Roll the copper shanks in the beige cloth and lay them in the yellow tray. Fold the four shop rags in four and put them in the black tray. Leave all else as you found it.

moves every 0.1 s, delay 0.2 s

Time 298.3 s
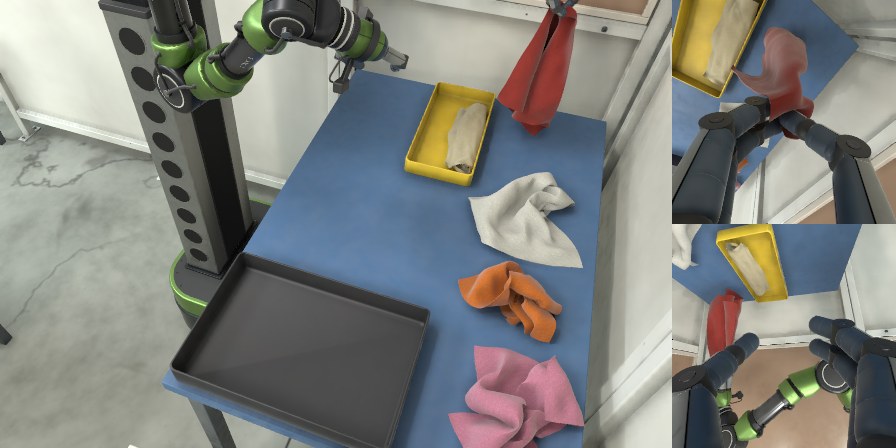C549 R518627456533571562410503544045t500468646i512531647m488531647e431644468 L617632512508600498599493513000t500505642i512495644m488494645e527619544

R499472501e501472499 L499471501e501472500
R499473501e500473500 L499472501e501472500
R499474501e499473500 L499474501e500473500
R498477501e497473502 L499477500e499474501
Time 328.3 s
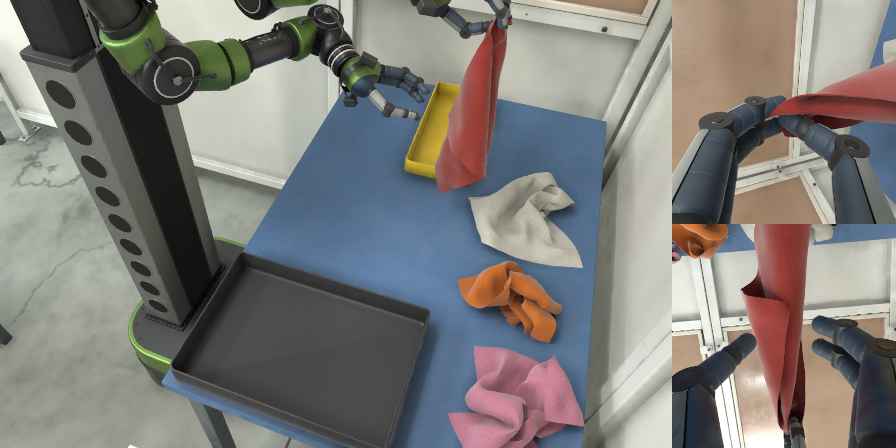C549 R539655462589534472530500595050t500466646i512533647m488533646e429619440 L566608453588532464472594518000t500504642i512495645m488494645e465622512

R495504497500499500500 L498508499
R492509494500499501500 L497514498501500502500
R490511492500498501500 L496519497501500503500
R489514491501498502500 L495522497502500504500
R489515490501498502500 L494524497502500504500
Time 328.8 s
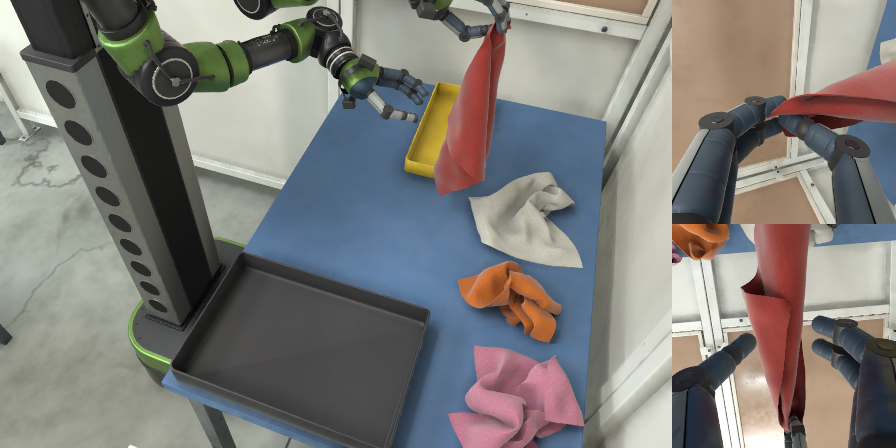C549 R538656462589535472530500595050t500466646i512533647m488533646e428620439 L566611452587533464471594518000t500504642i512495645m488494645e464622513

R489515490501498502500 L493523496502500504500
R488515490500498502500 L492522495501500504500
R488514491500498501500 L490521494501500503500
R487514491500498501500 L489520494501500503500
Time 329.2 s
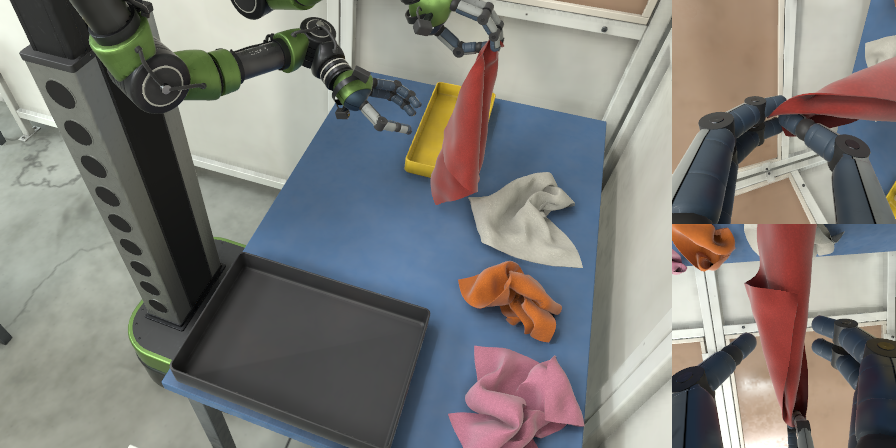C549 R534661458589537474528500596050t500466646i512533647m488533646e425621436 L565618452586538465467592520000t500504642i512495645m488494645e462622514

R487514491500498502500 L487518493501501503500
R486513492501498502500 L485517492501502503500
R486513492501498502500 L484516490501503502500
R485512493501498502500 L483515489501502502500
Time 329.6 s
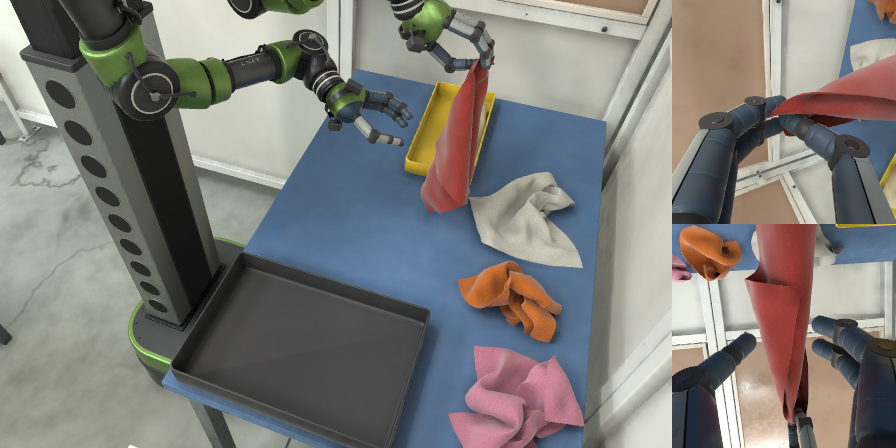C549 R531666456589538476526500597050t500466646i512533647m488533646e421622433 L562625450584541466464591521000t500504642i512495645m488494645e460623515

R484511493500499503500 L482514489501502502500
R484509493501500504500 L481513489501502502500
R483509493501500505500 L480513489501503502500
R483509494501500505500 L480513489501503503500
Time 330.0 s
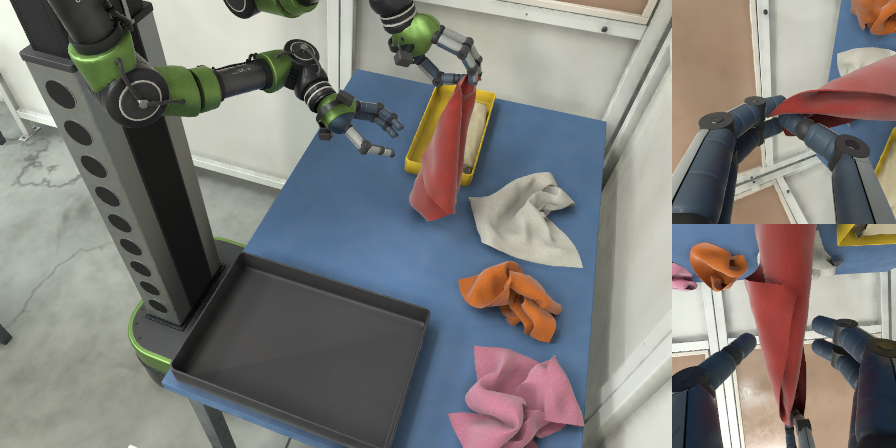C549 R526670453589541479523500597050t500466646i512533647m488533646e417623430 L557631446582544464462590523000t500504642i512495645m488494645e458623516

R482508495501501505500 L481513488
R481507495501501506500 L481513488501502503500
R481506495502501506500 L481513488501502502500
R481506495502501506500 L480513489501503502500
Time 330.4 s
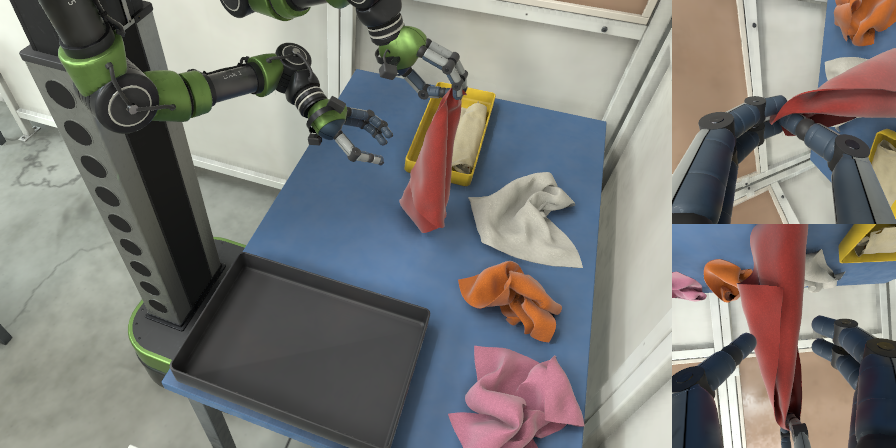C549 R521673451586546479524500597050t500466646i512533647m488533646e414623427 L551635443580547462460588525000t500504642i512495645m488494645e456623517

R480506495502501505500 L480513489501503502500
R480506495501501505500 L480513489501503502500
R480506496501501505500 L481513488501502503500
R481506496501501506500 L481513488501502503500
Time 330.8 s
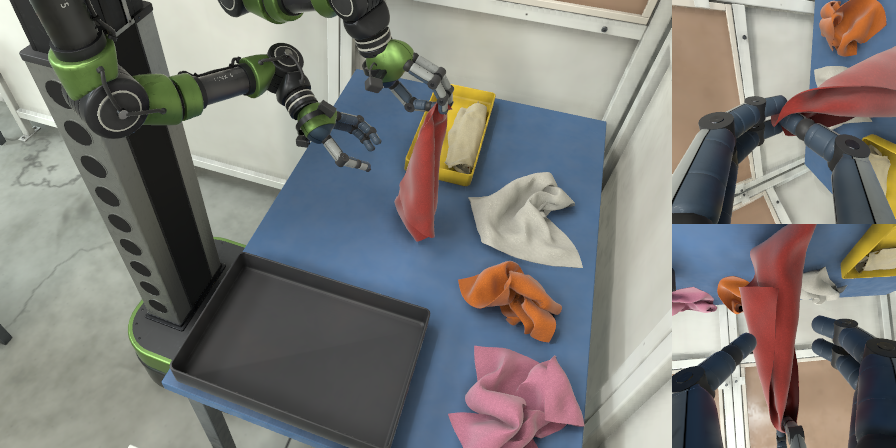C549 R515676450583552479525500597050t500466646i512533647m488533646e410624424 L545640439578549461459587527000t500504642i512495645m488494645e454623518

R481506495501501506500 L481513488500502503500
R481506495501501506500 L482513489500502502500m500514493
R483505496501500504500 L484511491500502502500
R487504497501500503500 L487509493501502501500
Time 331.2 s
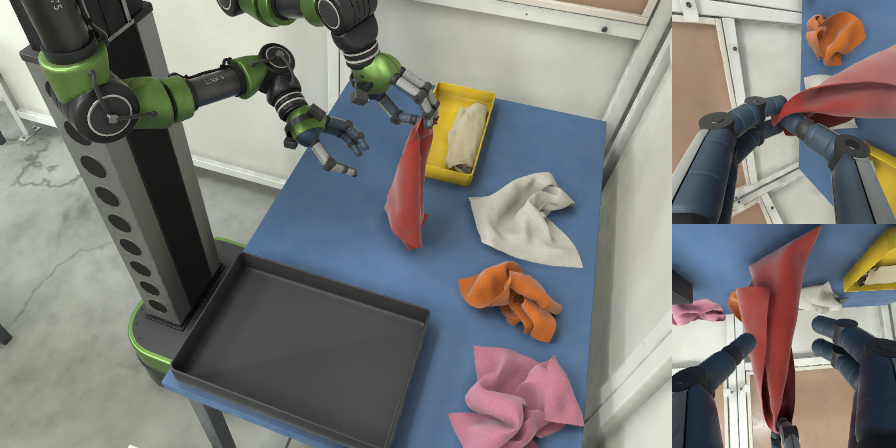C549 R509678448579558479526500597050t500466646i512533647m488533646e407624422 L539644435576552460457586529000t500504642i512495645m488494645e453623518

R491503498501500502500 L491505496
hold
hold
hold
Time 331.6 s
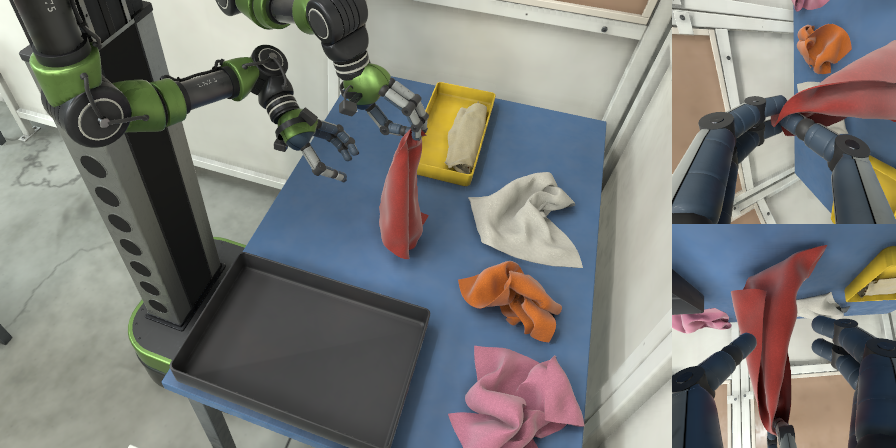C549 R504680447576561479526500597050t500466646i512533647m488533646e405624419 L534648432574553459457585531000t500504642i512495645m488494645e453624518

hold
hold
hold
hold
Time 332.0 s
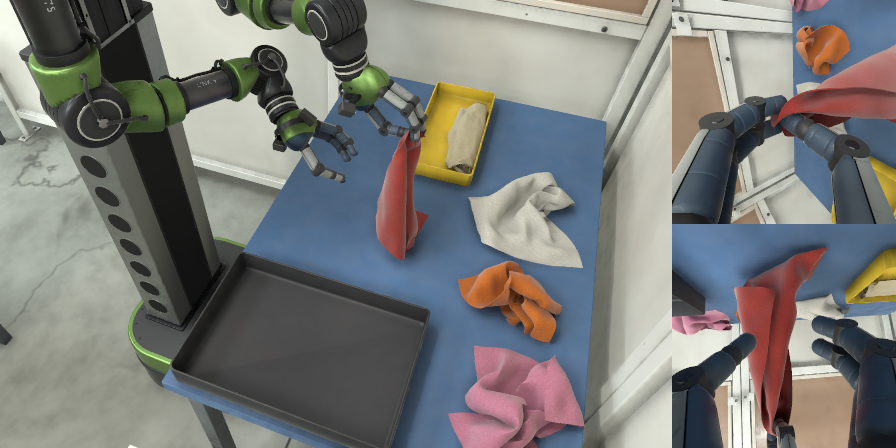C549 R504680447576562479526500597050t500466646i512533647m488533646e404624419 L534648432574553458457585531000t500504642i512495645m488494645e452624519

hold
hold
hold
hold
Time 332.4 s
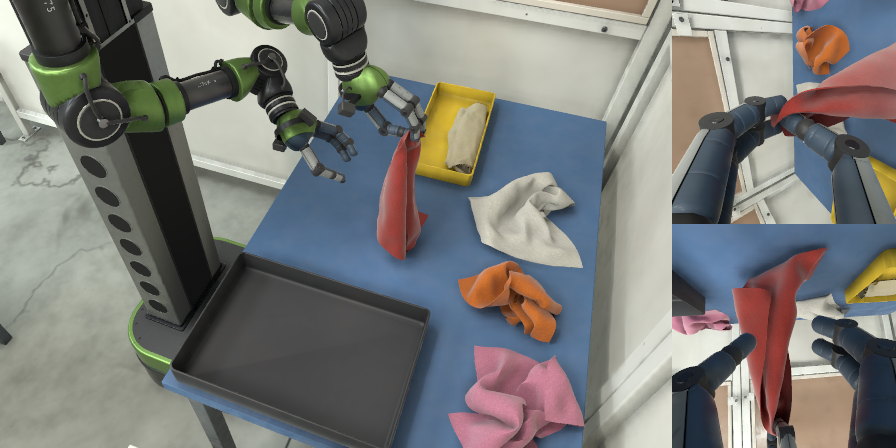C549 R504680447576562479526500597050t500466646i512533647m488533646e404624419 L534648432574553458457585531000t500504642i512495645m488494645e452624519

hold
hold
hold
hold
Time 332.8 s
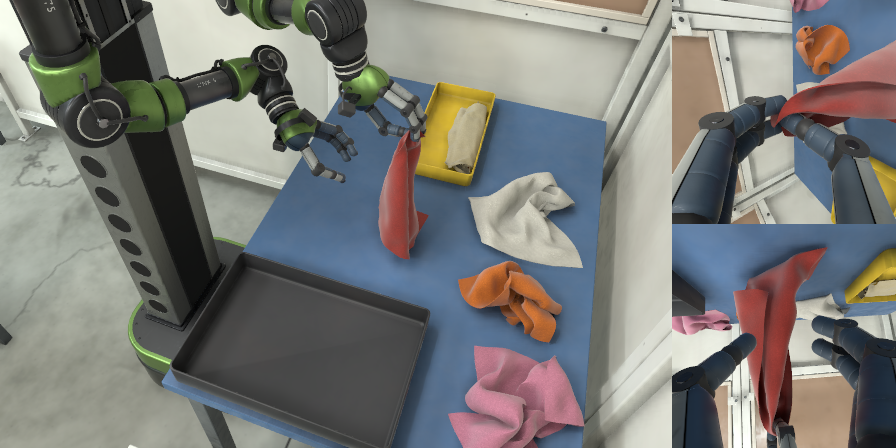C549 R504680447576562479526500597050t500466646i512533647m488533646e404624419 L534648432574553458457585531000t500504642i512495645m488494645e452624519

hold
hold
hold
hold
